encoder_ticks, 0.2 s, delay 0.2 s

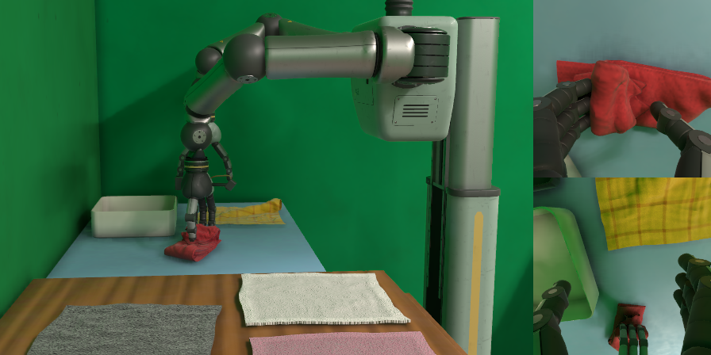R joints 116 47 -128 107 -67 12 -29, 513 -291 150, 0 1 -100, -100 7 0, 122, tips 0 -70 145, 23 70 147, 0 70 147, -23 70 147. L joints 91 0 -113 76 -69 6 62, 531 -38 46, 0 1 -100, 26 97 1, 64, tips 0 42 145, 23 -40 147, 0 -40 146, -23 -40 146. Torso joints 718. Base. Camera 502 1581 425, -9 -98 -15, -100 9 0
3373,2578,591,3268,1287,2180,1719,122,0,-70,145,23,70,147,0,70,147,-23,70,147,3086,2043,767,2907,1268,2120,2755,64,0,42,145,23,-40,147,0,-40,146,-23,-40,146,718,0,0,2048

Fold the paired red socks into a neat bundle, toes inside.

3371,2578,590,3268,1289,2177,1719,124,0,-72,145,23,70,147,0,70,147,-23,70,147,3113,2051,773,2930,1258,2137,2766,65,0,42,145,23,-41,146,0,-40,146,-23,-41,146,720,0,0,2048
